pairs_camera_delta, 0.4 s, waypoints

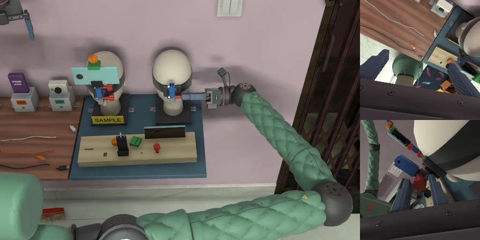R 17 -82 1446, -100 2 0, 0 -15 99, 32. L -517 -249 1270, 1 69 73, 96 -20 18, 110. Camera 1184, -1 -69 -73

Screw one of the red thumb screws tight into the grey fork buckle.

R: position x=-1 y=+0 z=+0 rotation rx=+50.5 ry=-0.8 rz=+0.0 | L: position x=+0 y=+0 z=+0 rotation rx=-0.1 ry=+0.0 rz=+0.0
